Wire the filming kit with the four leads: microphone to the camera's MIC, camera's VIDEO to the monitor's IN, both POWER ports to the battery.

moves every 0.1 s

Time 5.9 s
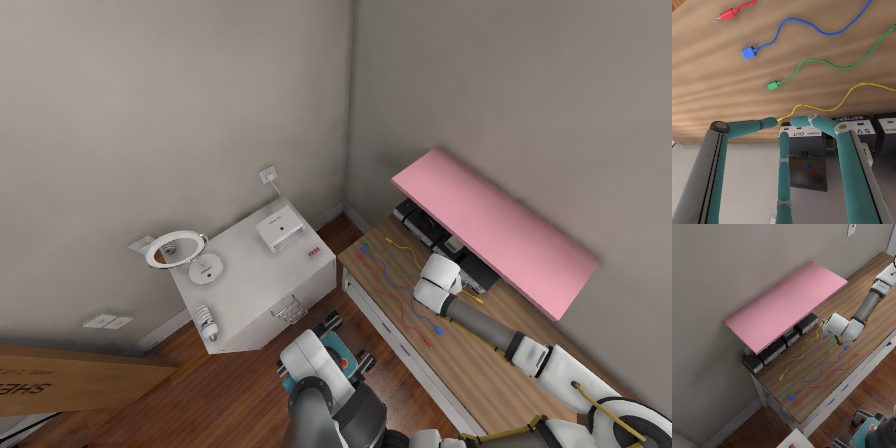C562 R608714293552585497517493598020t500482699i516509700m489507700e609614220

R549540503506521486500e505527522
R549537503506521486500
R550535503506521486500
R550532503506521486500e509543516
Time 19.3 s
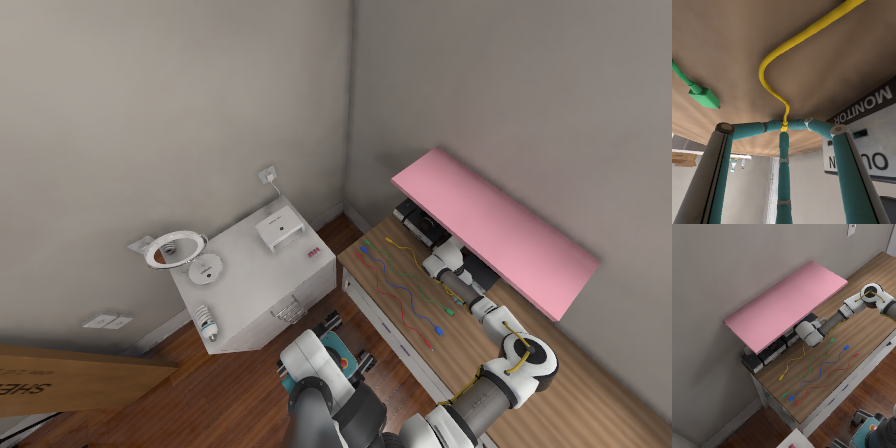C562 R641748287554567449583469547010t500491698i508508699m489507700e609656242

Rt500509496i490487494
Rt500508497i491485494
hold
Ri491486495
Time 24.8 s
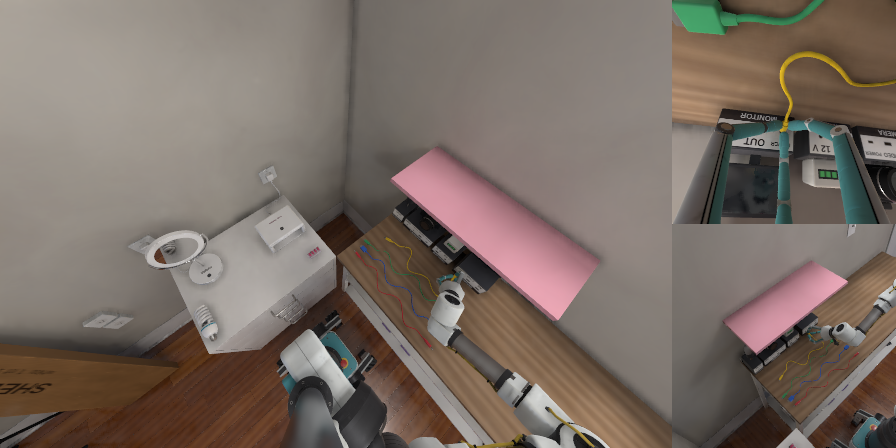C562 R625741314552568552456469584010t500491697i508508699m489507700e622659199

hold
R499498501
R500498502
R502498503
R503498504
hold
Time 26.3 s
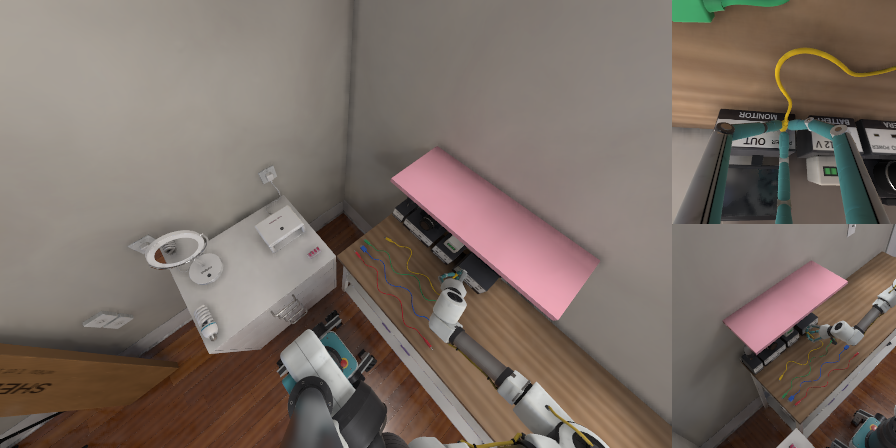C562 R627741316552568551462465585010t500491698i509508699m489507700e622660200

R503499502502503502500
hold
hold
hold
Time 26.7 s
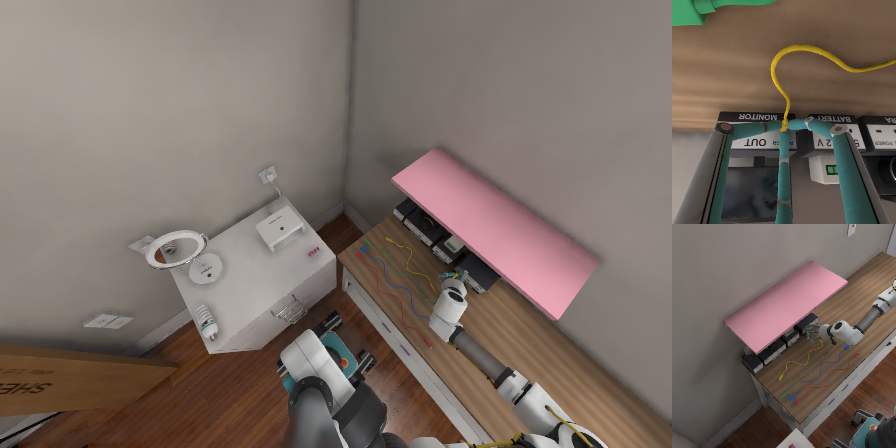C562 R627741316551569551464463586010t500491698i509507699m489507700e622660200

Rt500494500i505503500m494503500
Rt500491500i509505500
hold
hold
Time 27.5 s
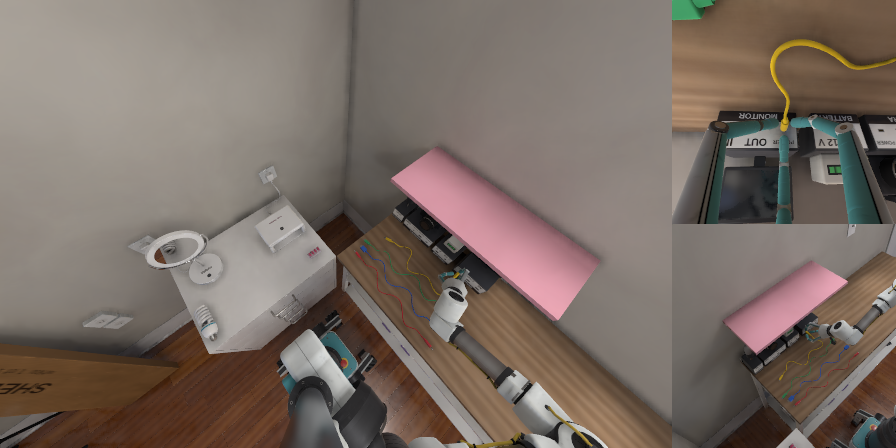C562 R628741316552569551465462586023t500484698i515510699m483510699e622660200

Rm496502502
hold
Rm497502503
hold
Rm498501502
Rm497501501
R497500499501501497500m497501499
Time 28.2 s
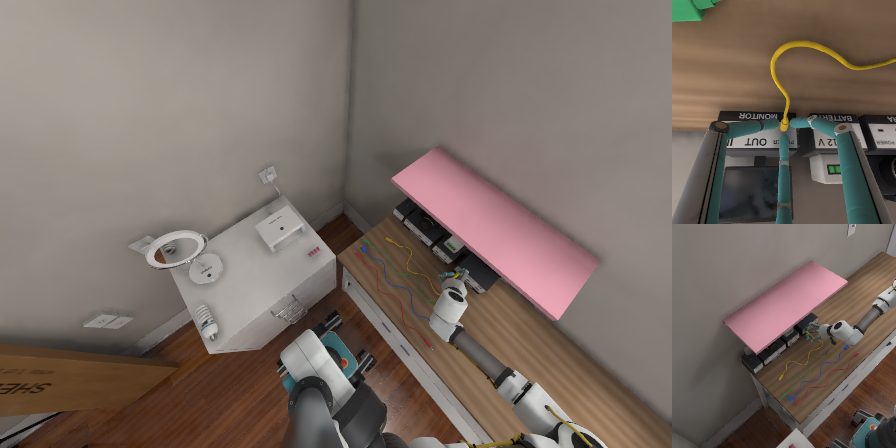C562 R628741316552568551465462586022t500485698i514509699m483510701e622660200

R492502496503504493500
R487503493505506489500m496501498
R485504493506507488500t500500501m500500499
R488503494505506489500t500499502i501499501m502499500
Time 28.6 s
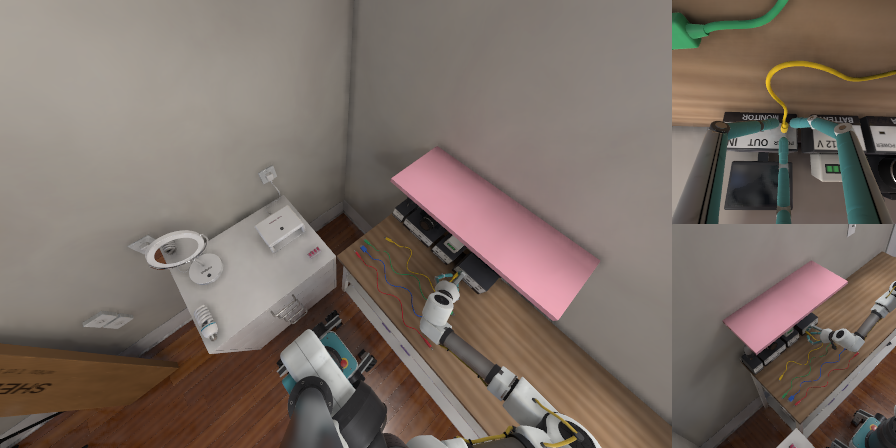C562 R626742314560561551465462586024t500485698i514509699m480511699e622665202

R492502497t500498502
Re499504505
Rt500499500i501500500m501500500
hold
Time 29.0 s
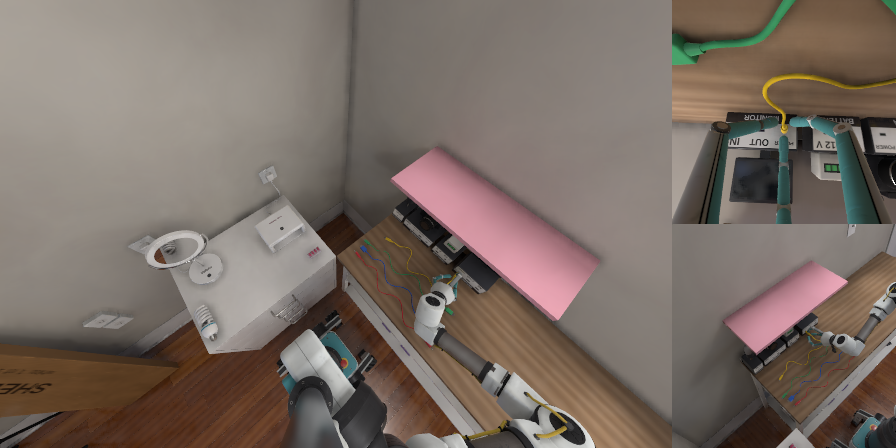C562 R625742313565556551466462586024t500483700i515509700m482510699e621668205

hold
Rt500505500i494496499m504498500
Rt500510497i491495497
Rt500510497i491495497
Rt500509497i491495496
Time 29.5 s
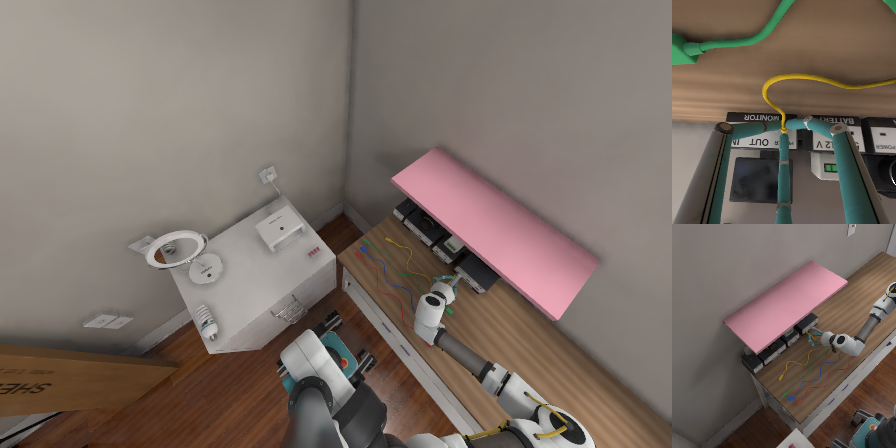C562 R625742313565556551466462586011t500491697i508505698m486508699e621668205

Rt500508498i491495496
hold
Ri492493496
hold
hold
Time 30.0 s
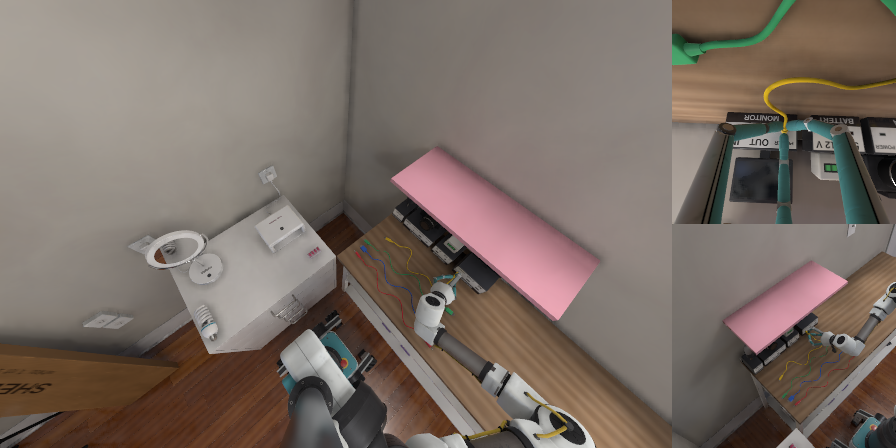C562 R624742313565556551466462586009t500494697i507506697m486508699e621668205

R502499501503502501500
R504498503506505503500
R506499504508506504500
R508498505509507504500i493493497
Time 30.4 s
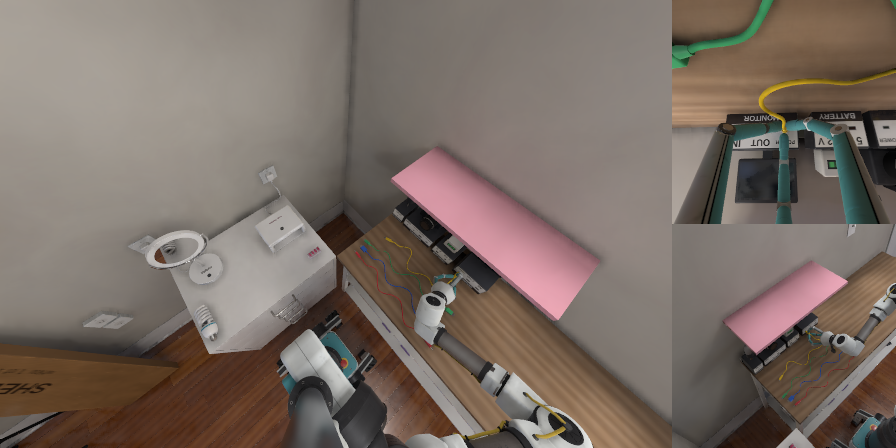C562 R626742314566555551471456585008t500494697i507504697m486508699e621670205

hold
R504498503i492497497m501499500
R504498503
R504498503501501500500
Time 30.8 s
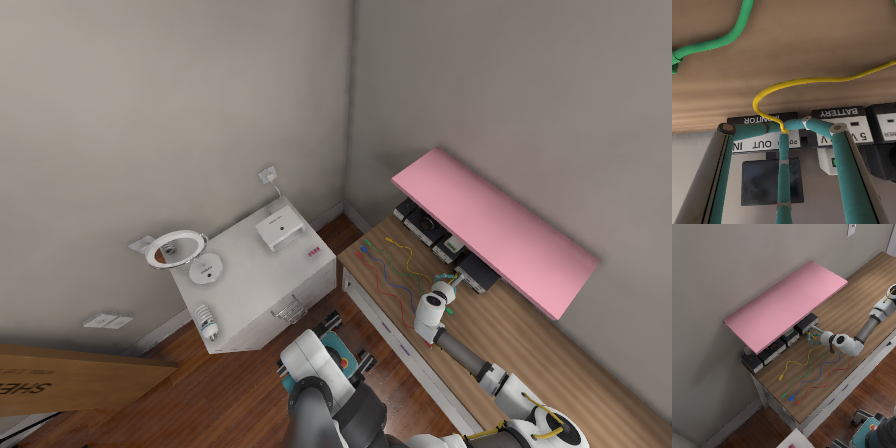C562 R626742314566555551475452584007t500494697i507503696m486508700e621672204

Rm502499500
Rm502498500
Rt500516494i484493493m503498500
Rt500516493
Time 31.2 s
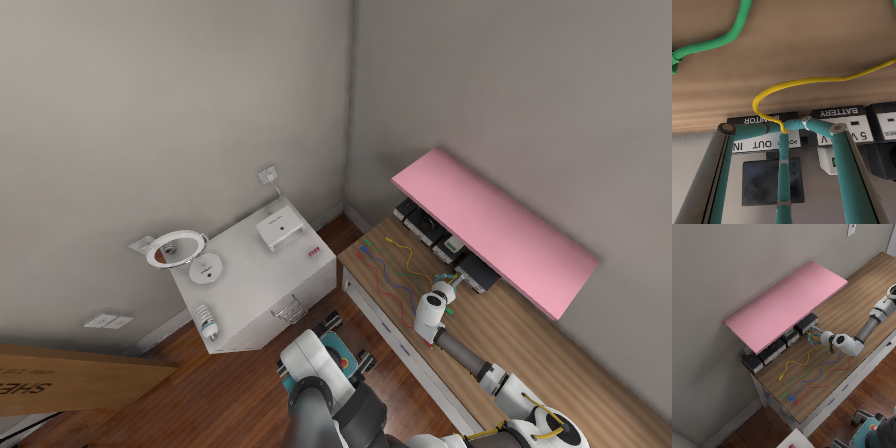C562 R626742315566555551475451584006t500495696i507503696m486508700e621672204

hold
Rt500513495m504497498
R502497504t500512495m505496497
Rm506496497
Rm507497497
hold
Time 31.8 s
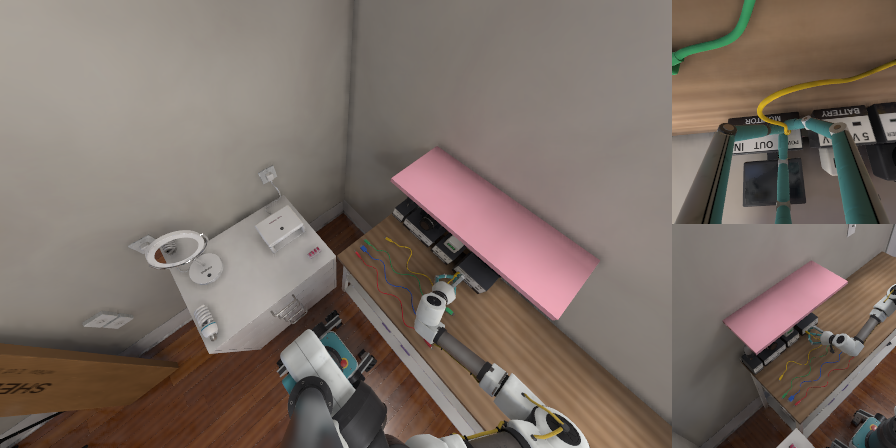C562 R626742314566555551476452584003t500498694i507501696m487506699e621672204

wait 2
R502498505503502501500
R503498507506504503500
R504498508508506504500e499506501
R505498508508506505500e499505499
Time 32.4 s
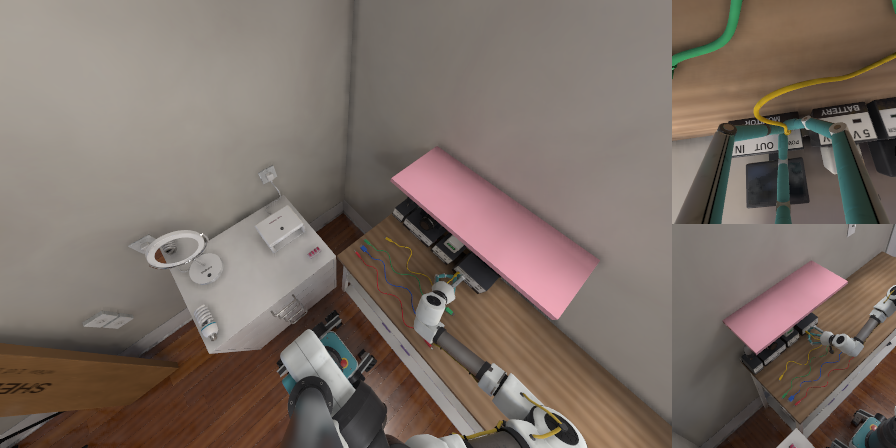C562 R627743315567555551480447583003t500498694i507501695m487506698e621673204

R505498508506505503500e500502500
R506498507504503502500m500503502
Rm499505503
Rm500506503
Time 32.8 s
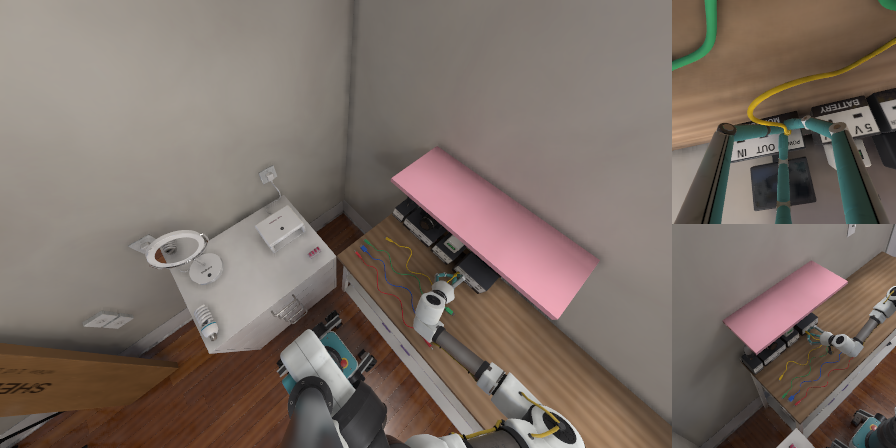C562 R627743315567555551486443581005t500497694i507500696m485508700e620674205

R504496506m501505502
Rm503501499
Rm505497497
Rm504495496
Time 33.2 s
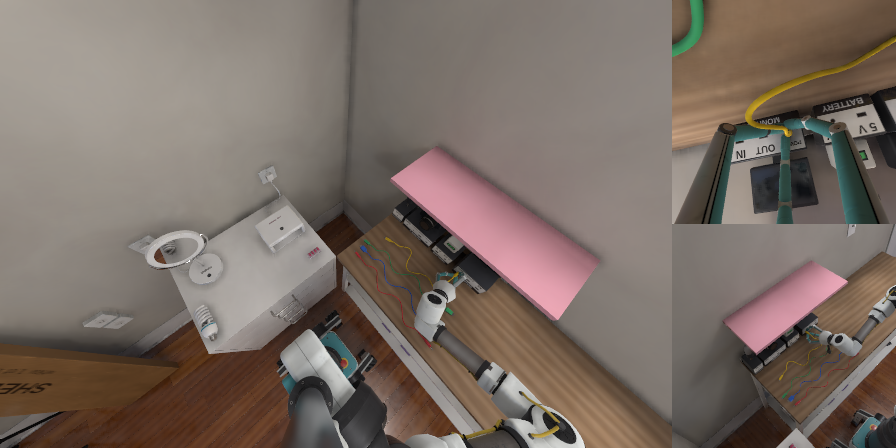C562 R628743316567554551486443581005t500498695i507501696m486510700e620674204

Rm504493496
Rm505492496
Rt500498501i500503502
Rt500484505i508508504m504498500
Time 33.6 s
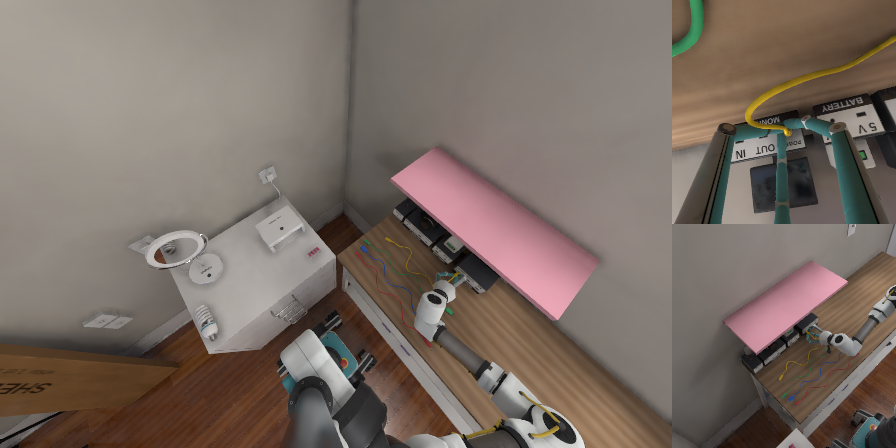C562 R627743316567554551486442580004t500496696i509501697m489502697e620674204

Rt500484505m501505503
Rt500482505i508510502m501510503
Rt500495501i504505500m499513503
Rt500501500i501501500m496510503
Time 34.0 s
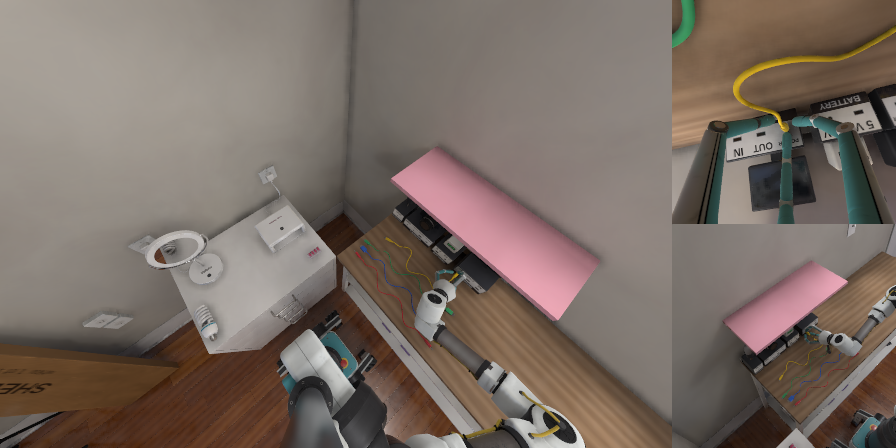C562 R628742316567554551485442580027t500478701i517512700m489513700e620674204

Rt500505499i498498500m496500501
Rt500503499m498494499
Rm500493498
hold
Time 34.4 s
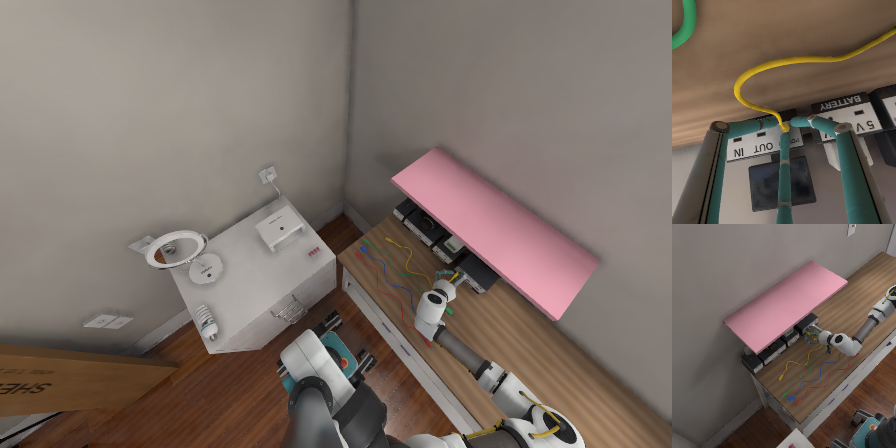C562 R628742316567554551485442580022t500482699i515509700m487508700e620674204

Ri500499500
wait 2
R496498498496497497500
R494498496492493495500
R491497495489491493500
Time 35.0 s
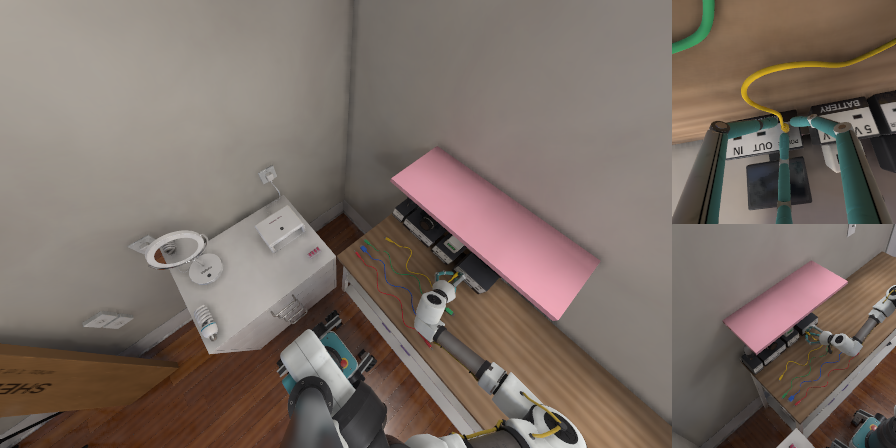C562 R627742315566554551480447582022t500482699i516509700m487508700e620673204

R491497495488490492500
R492497496488491492500
R493498497489492493500
R495497498
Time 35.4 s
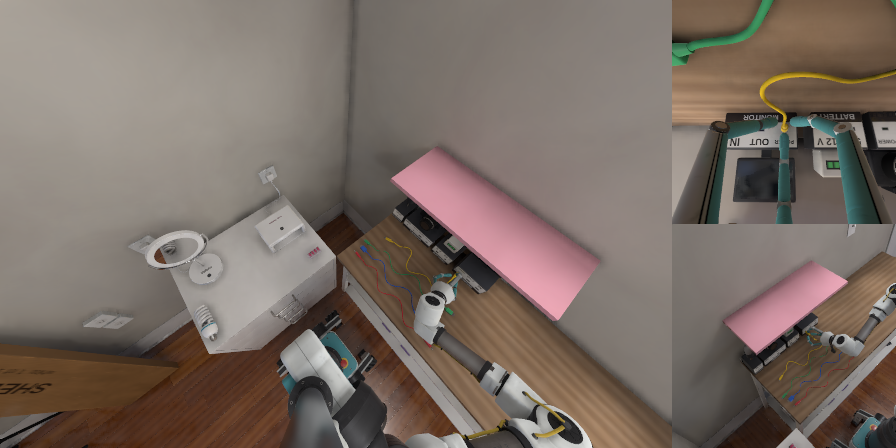C562 R625742314566555551468460586022t500482699i516509700m487508700e621670205

R496498499496497498500
Re501495499
hold
hold
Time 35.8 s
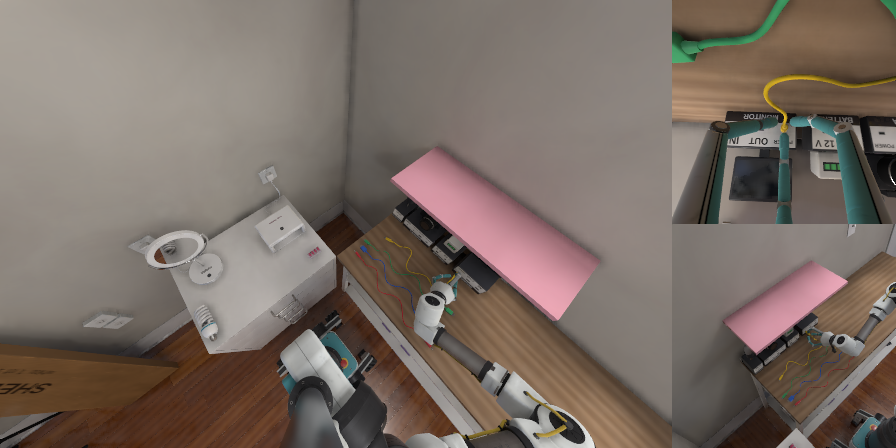C562 R624742314566556551466462586022t500482699i516509700m487508700e621668205

hold
R499499500t500502501i497499501m502498500
hold
Rt500503501i496498501
Rt500504500i495497499
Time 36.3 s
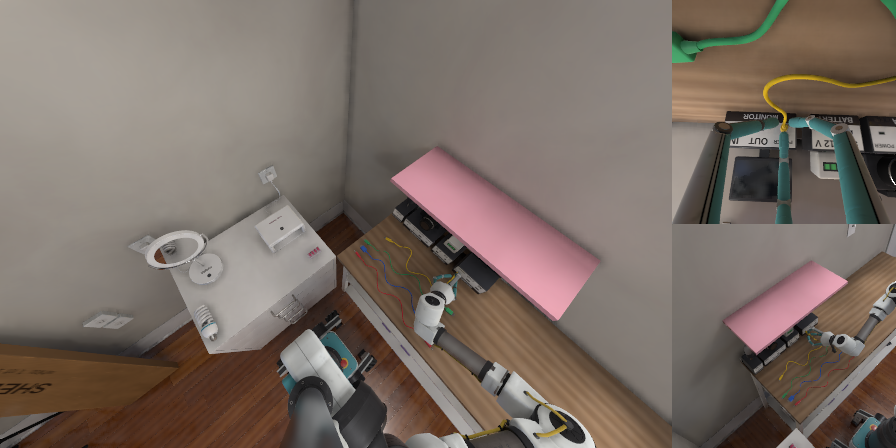C562 R624742314566556551466462586017t500484700i513508701m488506700e621668205

Rt500505500i495497499
Rt500505500i495497499
Rt500505499
Rt500504499
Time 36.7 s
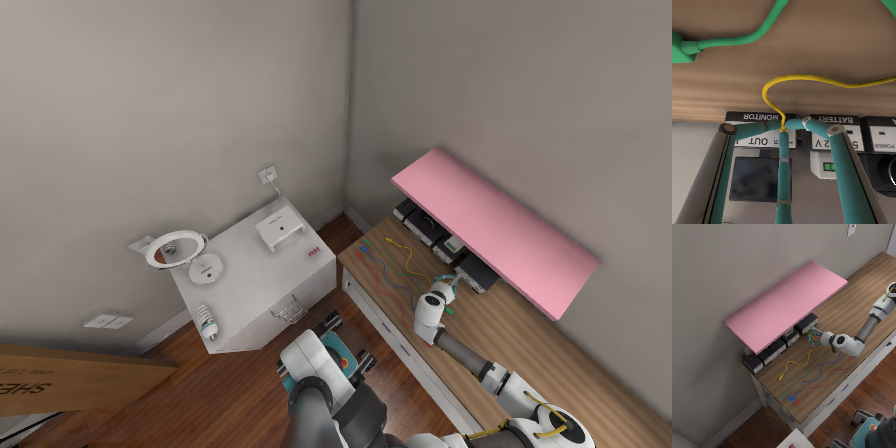C562 R624742314566556551466462586009t500490700i508505700m489506700e621668205

Rt500505499i496497499
Rt500506499i494496498
Rt500507498
Rt500507497i494495497
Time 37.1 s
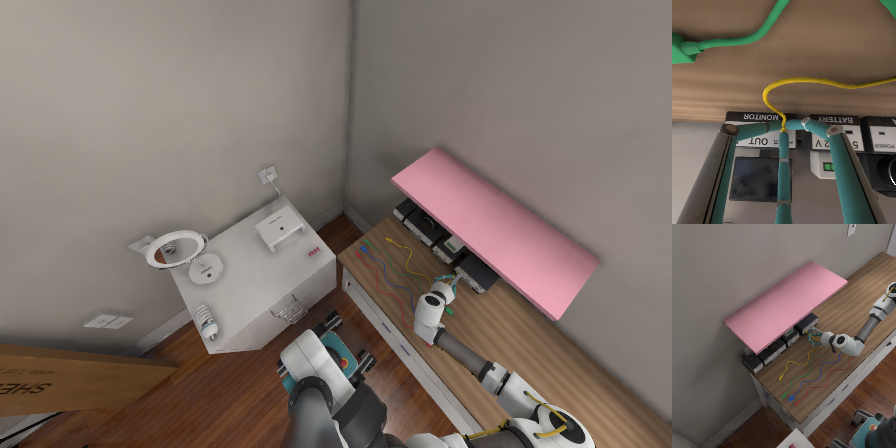C562 R624742314566556551466462586007t500492700i507505700m488507700e621668205

Rt500507497m501500499
Ri495493497
hold
Rt500497499i503502499m501499500
Rm501498500
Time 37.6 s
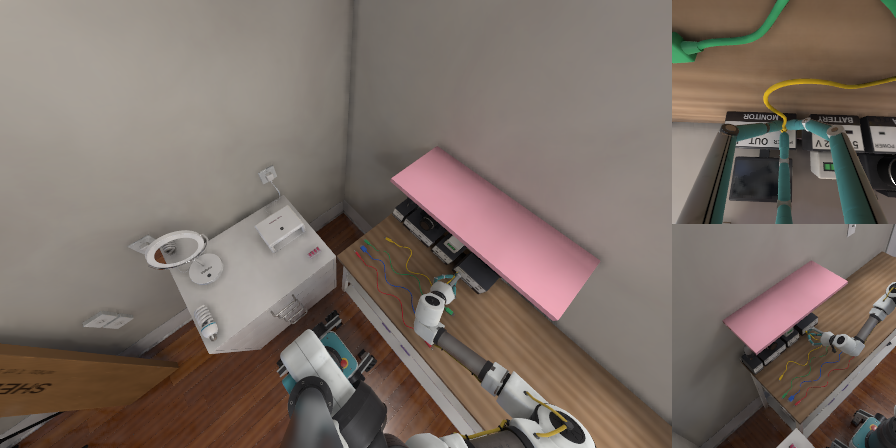C562 R624742314566556551466462586007t500493699i507505700m488507699e621668205

hold
Rt500496500i505503501
Rt500495501i504502501
Rt500495501i502501501m500501500
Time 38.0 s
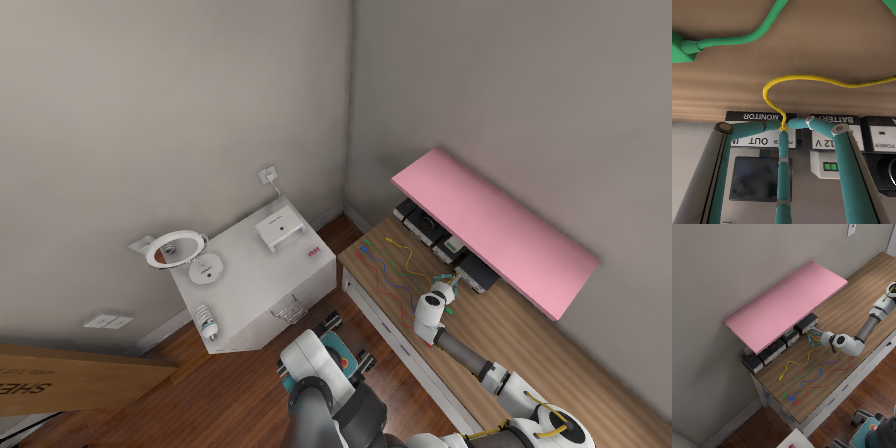C562 R624742314566556551466462586014t500487699i512508700m489506699e621668205

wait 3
Ri501500500
hold
hold
R499497500i500499499
R499496500
hold
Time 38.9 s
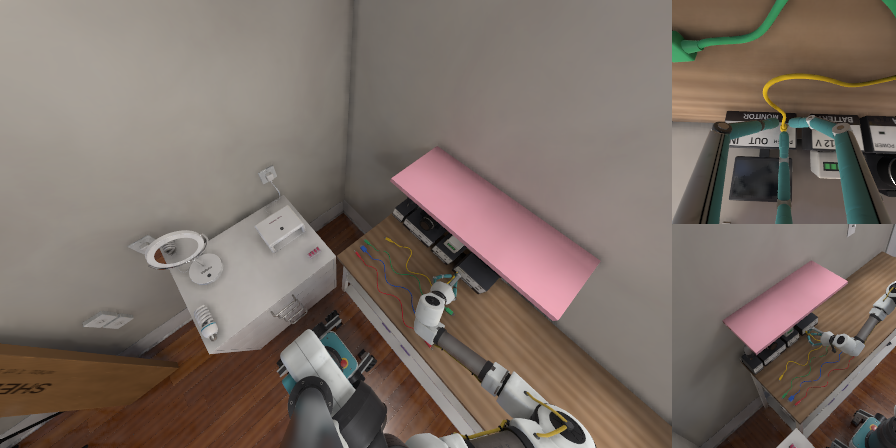C562 R624741314566556551466462586016t500485699i513508700m489507699e621668205

R498497500
hold
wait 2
Rt500503501i497498501m502499500
hold
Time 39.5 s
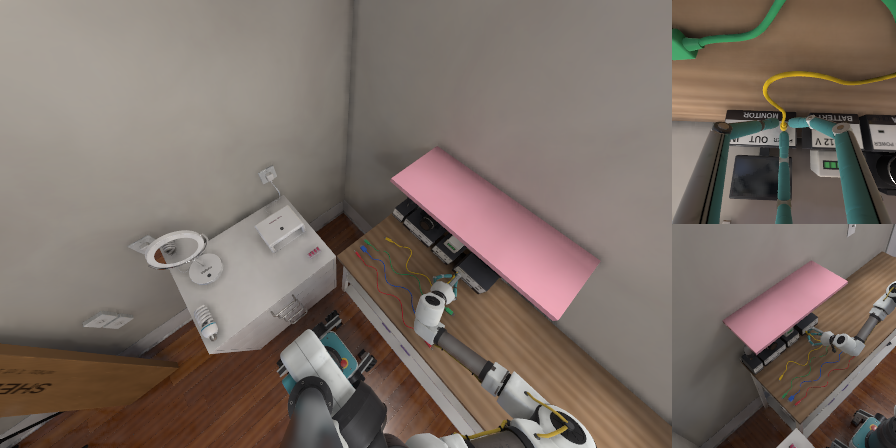C562 R624741314566556551466462586015t500485700i512507699m489506699e621668205

Rt500503501
Rt500505499i496498499
Rt500506499i495497499
hold
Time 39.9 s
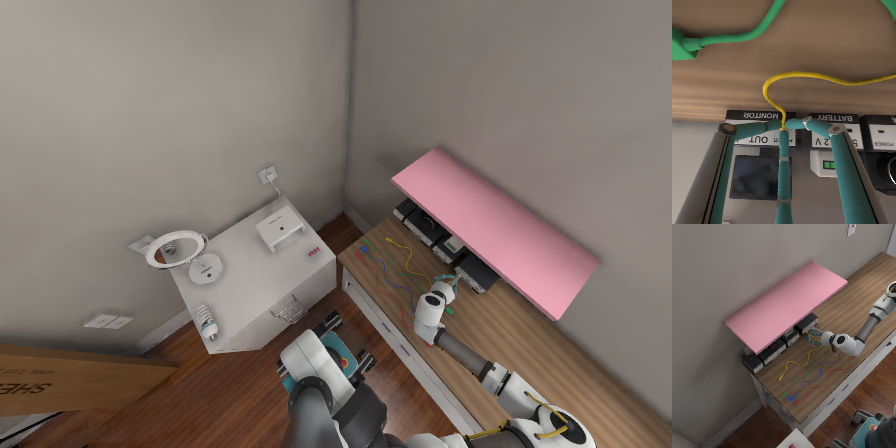C562 R624741314566556551466462586008t500490700i508505700m491506699e621668205

Rt500505499
Rt500506499i496497500
Rt500507498
Rt500507498i496495499
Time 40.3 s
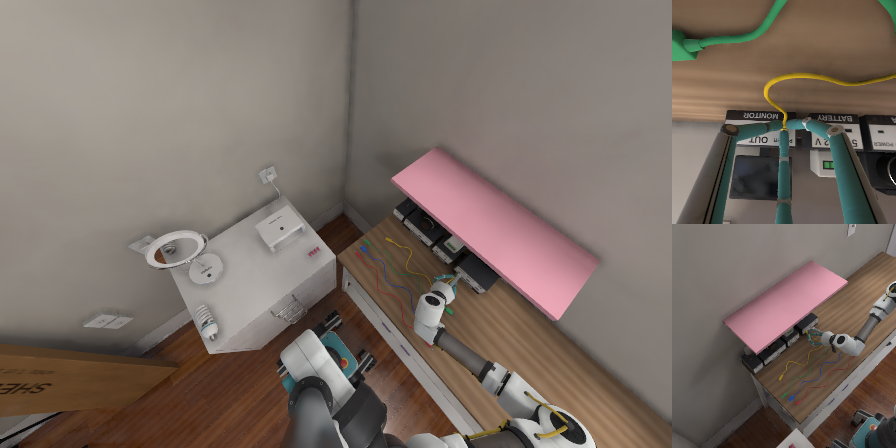C562 R624741314566556551466462586006t500492700i508506701m491506699e621668205

Ri495493497
Rt500506497i495492497
hold
hold
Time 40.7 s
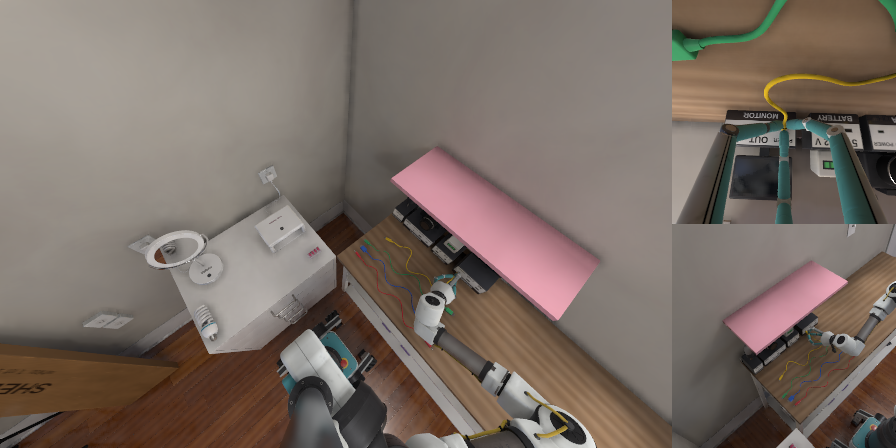C562 R624741314566556551466462586006t500493699i508506701m491506699e621668205

R502498501503502501500t500501500i496495497
R504498501505503502500t500502500i494493496
R505499502507505503500t500503500i491492495
R506499503507505503500t500506499i489491495
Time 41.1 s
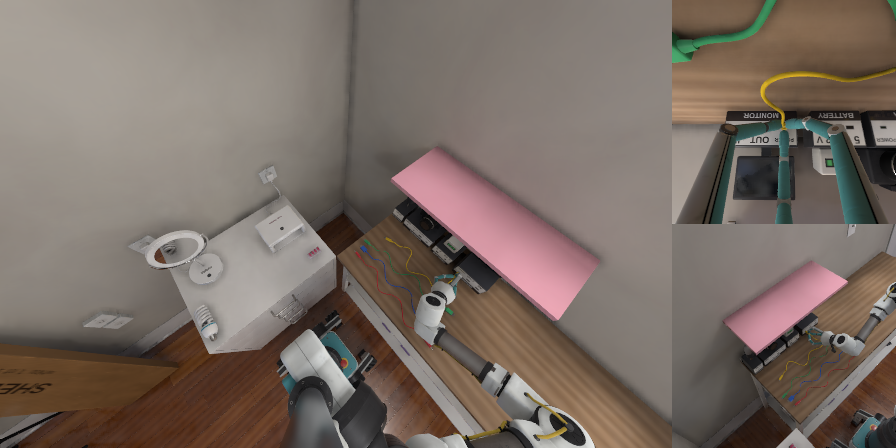C562 R625741314566555551468459585007t500491700i508504700m491506699e621669204

Rt500509498i488491496
Rt500512496i488494497
hold
hold
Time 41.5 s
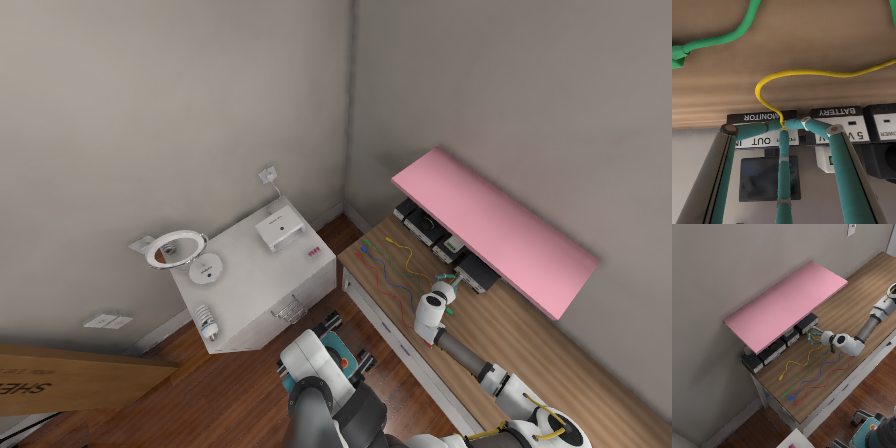C562 R626741314566555551473454584006t500491701i507504700m491506699e621670204

hold
Rt500504498i497498499
Rt500518493i485491493
hold
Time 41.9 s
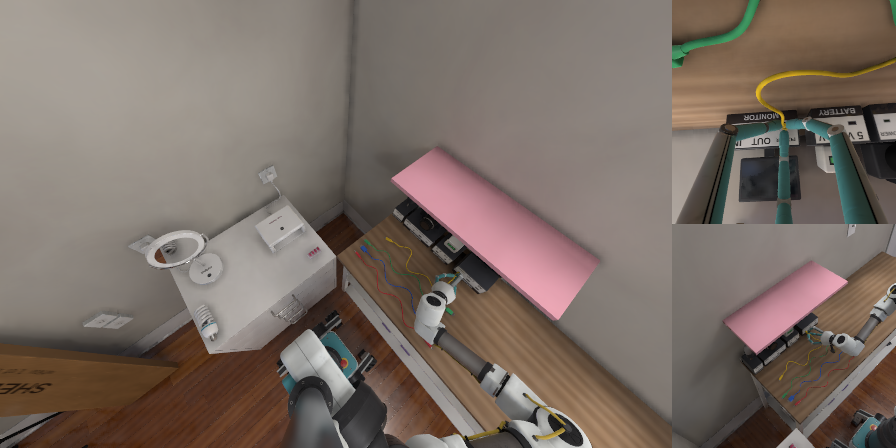C562 R626741314566555552473453584006t500492700i508505700m491506699e621670204

Rt500517494i484490493
Rt500514495i485488493
Ri485487493m500499500
Ri487489495
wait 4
R505498503500500499500
R507498504499499498500
R508498505
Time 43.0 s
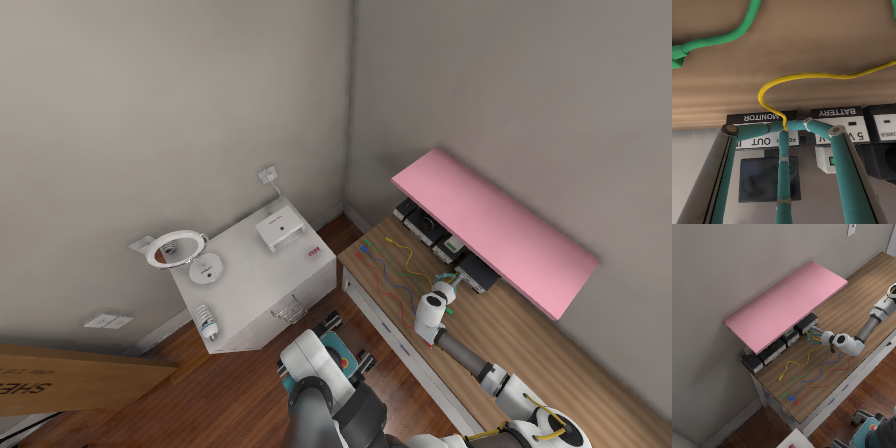C562 R626741314566555552472454584005t500494699i507507700m490505700e621670204

R509498506498499497500
hold
R507498505
hold
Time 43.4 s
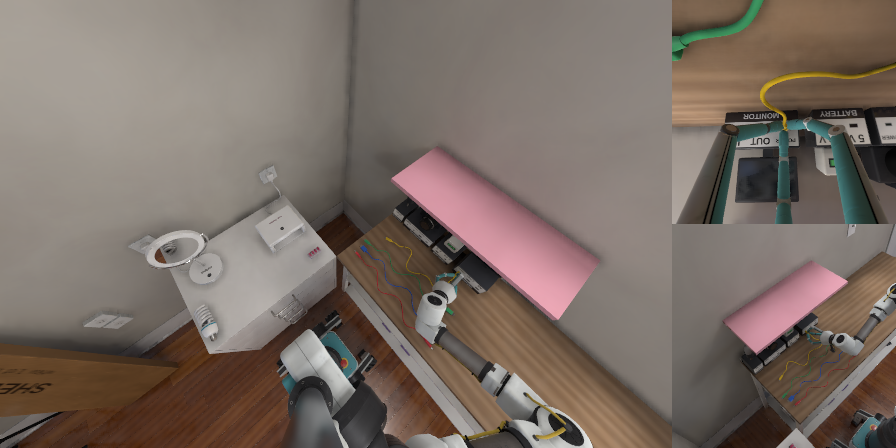C562 R627741315566555552470456585005t500494699i508506700m490505700e621670205

hold
R503498503499499498500
R499497501
R496497499498498497500e501496501
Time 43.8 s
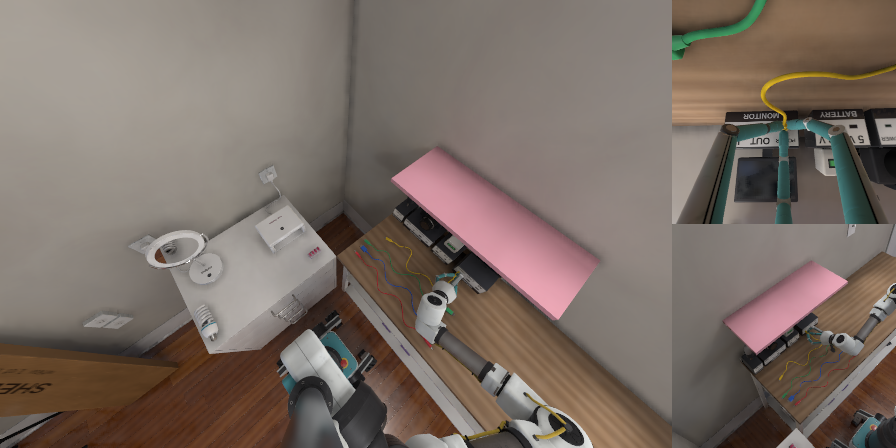C562 R627741315566555551470457585005t500494699i508506700m490505700e621670205

R494497498498498497500
R494498499498498497500
hold
hold
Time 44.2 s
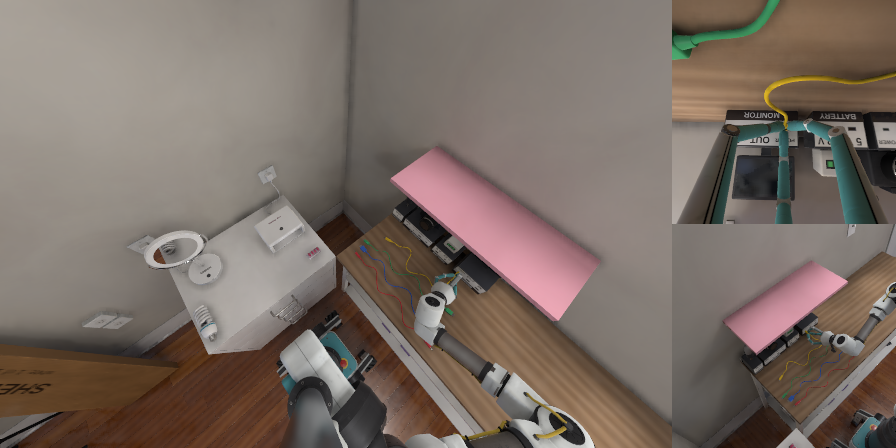C562 R625741314567554552467460585005t500495699i507508700m491505700e620668205

hold
Rt500490501i504502500m498502500
Rt500491500i505503500
Ri507504500
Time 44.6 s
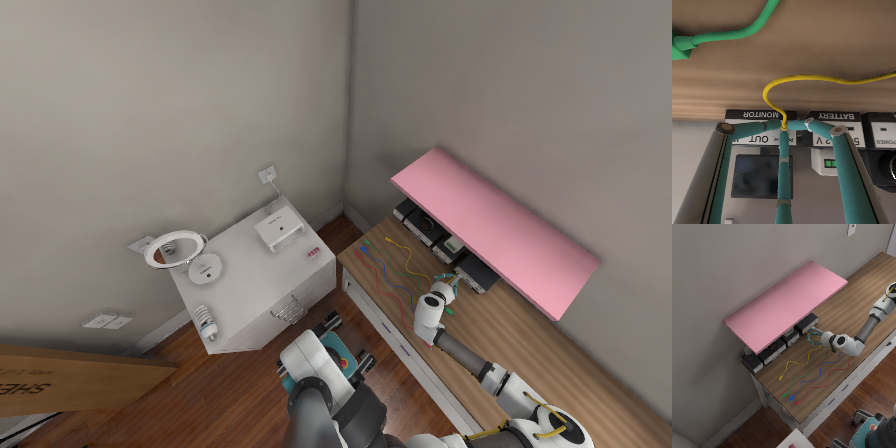C562 R624740314567554552466460585014t500487699i510510700m489507700e621668205

Rt500494500i504501500
Rt500498501i500498500
Rt500501501i498496500
Rt500503500
